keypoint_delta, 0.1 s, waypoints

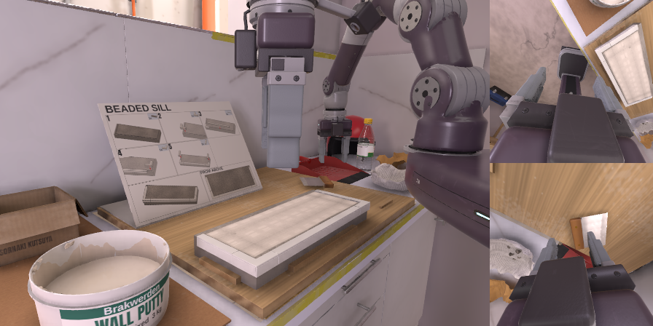R 281 199 988, 4 100 2, -100 4 2, 60. L 36 55 338, 0 100 0, 0 0 100, 94. Base. Camera 312, 0 22 98, 100 -1 0

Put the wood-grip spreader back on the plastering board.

R501496498505500497496501498 L500500500499500500499500500 B500500500
